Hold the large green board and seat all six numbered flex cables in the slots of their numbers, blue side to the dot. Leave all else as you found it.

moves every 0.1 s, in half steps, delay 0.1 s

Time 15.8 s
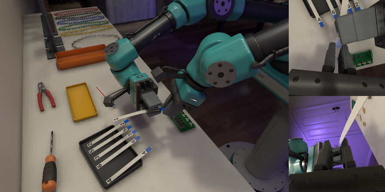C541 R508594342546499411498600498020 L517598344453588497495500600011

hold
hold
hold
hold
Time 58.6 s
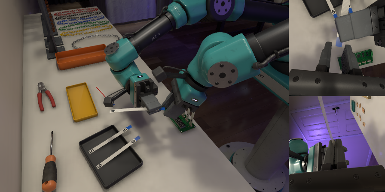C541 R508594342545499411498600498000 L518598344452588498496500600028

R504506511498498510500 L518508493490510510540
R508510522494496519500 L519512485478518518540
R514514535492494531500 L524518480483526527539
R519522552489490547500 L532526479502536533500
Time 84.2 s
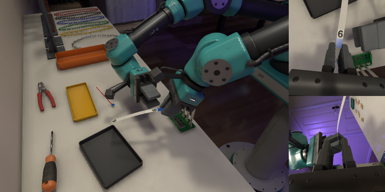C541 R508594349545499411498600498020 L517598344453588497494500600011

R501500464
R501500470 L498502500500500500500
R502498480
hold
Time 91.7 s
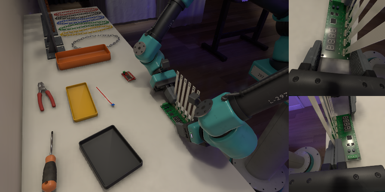C541 R529621381540540418410500456000 L537626357467562571590500543059

R500502500
hold
hold
R500502500500500500512
hold
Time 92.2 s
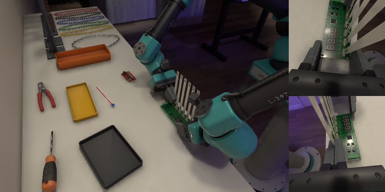C541 R529621381540541418410500456000 L537626357467562571590500543059

hold
hold
R494496511
R484488534
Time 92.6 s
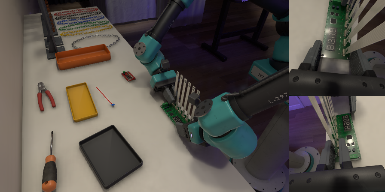C541 R529622381540541418410500456012 L537626357467561571590500543059

R477468559
R476438573
R482416574
R490406567
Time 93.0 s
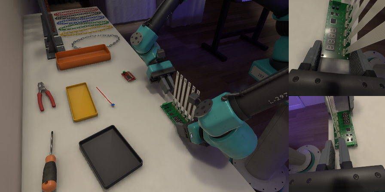C541 R525614392540541418410500456012 L537626357467561571590500543059

R497414552 L500492500
R500428543500500500500 L500480500
R500444535 L500472500
R500460524 L500470500
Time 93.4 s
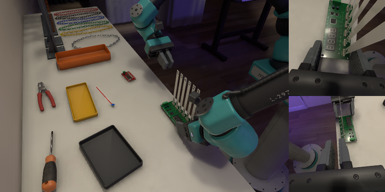C541 R524596404540541418410500457012 L537624357466562571590500543059

R500478512 L500478500
R499490504 L500488500
hold
hold
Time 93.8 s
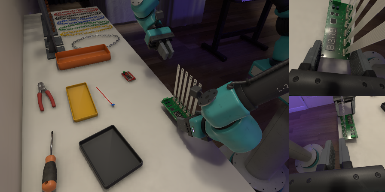C541 R524590408540541418410500457012 L537619357467562571590500543059

hold
L476504496500508500500
L451506489500518500500
L430510481500526500500
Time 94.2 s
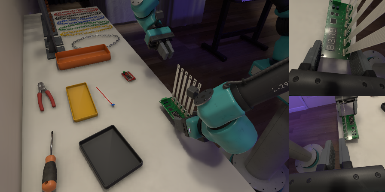C541 R523590408540541418410500456012 L533620356470562573592500539059

L419510477500530502500
L422514480500528500500
L438516485500522500500
L463522491500514502500
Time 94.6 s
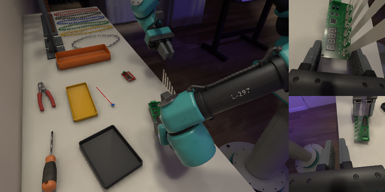C541 R524590408540541418410500457012 L517622352486562577598499518059

L486524497
L496516499
hold
hold
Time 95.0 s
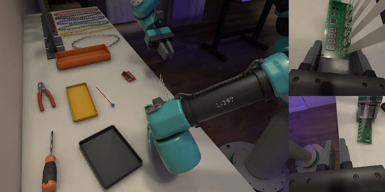C541 R523590408540541418410500456012 L514626351489562578599500514059

hold
hold
L500500500
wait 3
L500500500500500500513
hold
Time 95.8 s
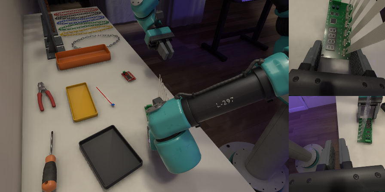C541 R524590408540541418410500456012 L514626351489562578599500514062

hold
hold
L501496492
L505484474
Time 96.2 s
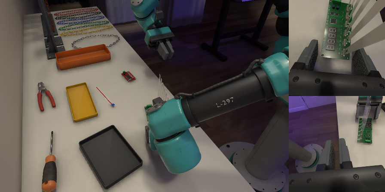C541 R524590408540541418410500456012 L514626351489562578599500514072

L507464452
L510438437
L510420433
L509414439
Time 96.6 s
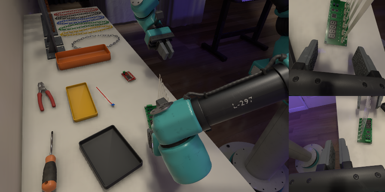C541 R524590408540541418410500456012 L516616340488562578599500514072

L508422447
L506434454
L506450467
L504464476
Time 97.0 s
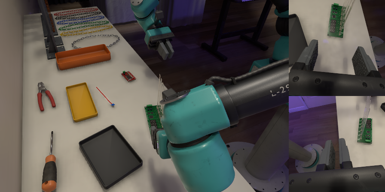C541 R524590408540541418410500456012 L517600329488562578599500514072

L503478486
L501490494
hold
hold
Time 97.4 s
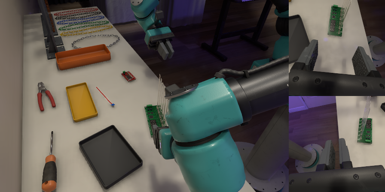C541 R524590408540541418410500456012 L518596326489562578599500514072

hold
hold
hold
hold
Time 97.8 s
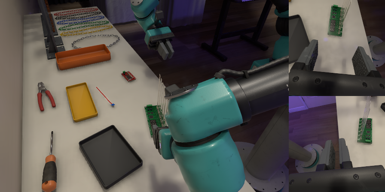C541 R524590408540541418410500456012 L518596326489562578599500514072

hold
hold
hold
hold
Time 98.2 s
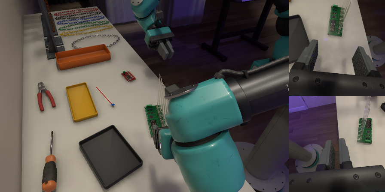C541 R524590408540541418410500456012 L518596326489562578599500514072

done
